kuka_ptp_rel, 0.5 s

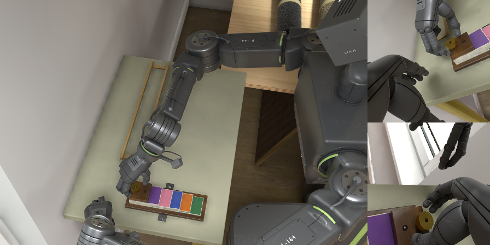R joints 77 16 -86 92 51 -64 48, 543 76 59, 0 0 -100, 83 56 0, 40, tips 12 13 104, 20 66 105, 6 66 105, -9 34 53, -18 34 48. L joints 87 44 -94 68 127 -62 -65, 598 197 88, 1 -7 -100, -20 98 -7, 81, tips 13 10 103, 18 -89 104, 3 -90 105, -11 -90 102, -24 -88 86. Torso joints 666. Base. Camera 414 655 1117, 1 -60 -80, -100 -3 1

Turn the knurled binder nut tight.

R: PTP_REL {A1 -0.14, A2 2.73, A3 0.00, A4 3.85, A5 0.30, A6 -1.01, A7 0.21}
R: GRIP(39.7)
R: SET_ring({ring_x 0.0, ring_y -0.3, ring_z 1.7})
R: SET_little({little_x -0.4, little_y 0.2, little_z 1.2})
